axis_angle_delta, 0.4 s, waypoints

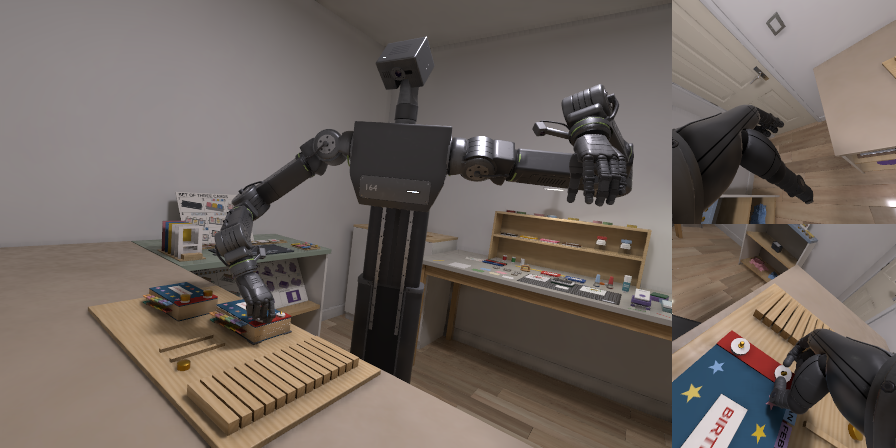R 382 -242 58, -14 -2 -99, 42 91 -8, 8, tips 14 25 90, 15 54 91, 5 38 54, -9 36 48, -18 35 44. L 396 360 419, 0 0 -100, -100 0 0, 81, tips 13 10 103, 18 -89 104, 3 -90 105, -11 -90 102, -24 -88 86. Base. Camera 1102 124 400, -96 -27 -12, -29 95 10

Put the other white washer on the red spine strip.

right position: -0.1 -0.1 -0.3; rotation: -0.02 -0.97 0.24 0.7; gripper: 0.0; thumb: 0.1 0.4 -0.2; index: 0.0 -0.4 -0.2; middle: 0.0 0.0 0.0; ring: 0.0 0.0 0.0; little: 0.1 -0.1 0.1
left position: 0.0 0.0 0.0; rotation: 0.45 -0.89 0.11 0.1
base: 0.0 0.0 0.0
